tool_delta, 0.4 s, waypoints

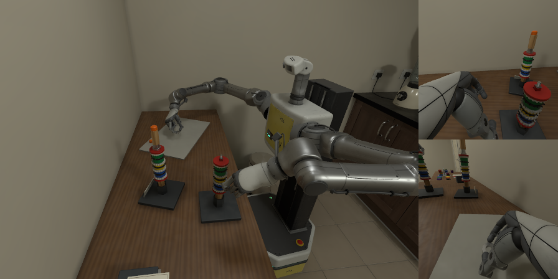R -184 650 1156, 40 87 -30, -60 0 -80, 13, tips 16 30 123, 18 70 124, 7 49 67, -11 47 60. L 98 479 500, -19 87 46, 92 0 38, 32, tips 14 -17 123, 16 -84 124, 7 -47 80, -11 -43 71. Base. Camera 710, 1 52 85, 100 -2 0

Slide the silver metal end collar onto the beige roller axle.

R643571489500500500487t501515495i502485494m500500500r500499500 L500500500500500500499t500501500i500500499m500500500r500500500 B500500500
